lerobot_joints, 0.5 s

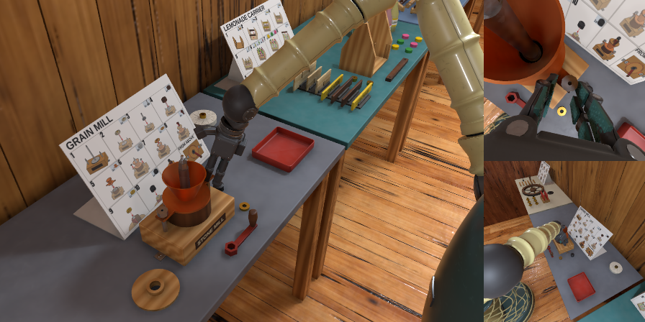R joints 146 28 26 112 -61 -40 42, 753 -190 148, 31 5 -95, 15 -99 0, 35. Torso joints 557. Base. Camera 397 615 903, 25 -73 -63, -94 -33 0
{"j1.pos": 146.2, "j2.pos": 27.6, "j3.pos": 26.2, "j4.pos": 111.7, "j5.pos": -61.2, "j6.pos": -39.9, "j7.pos": 42.2, "grip.pos": 31, "t1.pos": 556.6, "forward.pos": 0.0, "left.pos": 0.0, "turn_left.pos": 0.0}

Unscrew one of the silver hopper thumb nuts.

{"j1.pos": 146.1, "j2.pos": 27.2, "j3.pos": 26.1, "j4.pos": 111.6, "j5.pos": -60.8, "j6.pos": -40.2, "j7.pos": 43.4, "grip.pos": 0, "t1.pos": 557.8, "forward.pos": 0.0, "left.pos": 0.0, "turn_left.pos": 0.0}
